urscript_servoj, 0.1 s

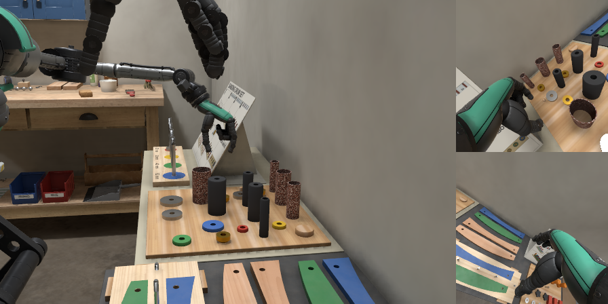R joints 108 88 -66 113 -91 91 -155, 417 -384 414, 0 0 -100, 100 0 0, 96, tips 15 -12 123, 21 106 124, 4 106 125, -13 107 122, -28 104 102. L joints 61 70 -61 90 85 -48 5, 559 353 125, -2 -15 -99, -98 22 -1, 30, tips 15 -16 124, 15 -77 125, 6 -44 74, -10 -40 66, -22 -39 60. Torso joints 288. Base. Camera 439 -808 445, 12 95 -27, 99 -12 1
servoj([1.8856, 1.5304, -1.1509, 1.9736, -1.5826, 1.5868, -2.7032]) # right
rq_move(0) # right
set_thumb([0.015, -0.012, 0.123]) # right
set_index([0.021, 0.106, 0.124]) # right
set_middle([0.004, 0.106, 0.125]) # right
set_ring([-0.013, 0.107, 0.122]) # right
set_little([-0.028, 0.104, 0.102]) # right
servoj([1.0595, 1.2261, -1.0723, 1.5637, 1.4863, -0.8357, 0.0817]) # left
rq_move(176) # left
set_thumb([0.015, -0.016, 0.124]) # left
set_index([0.015, -0.077, 0.125]) # left
set_middle([0.006, -0.044, 0.074]) # left
set_ring([-0.010, -0.040, 0.066]) # left
set_little([-0.022, -0.039, 0.060]) # left
set_torso([0.288])
set_base([0.000, 0.000, 0.0000])

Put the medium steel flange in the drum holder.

servoj([1.8870, 1.5296, -1.1497, 1.9726, -1.5816, 1.5882, -2.7034]) # right
servoj([1.0976, 1.0329, -1.0801, 1.3892, 1.4929, -0.8822, -0.0874]) # left
set_thumb([0.015, -0.015, 0.124]) # left
set_little([-0.021, -0.039, 0.059]) # left
set_base([0.000, 0.000, -0.0001])
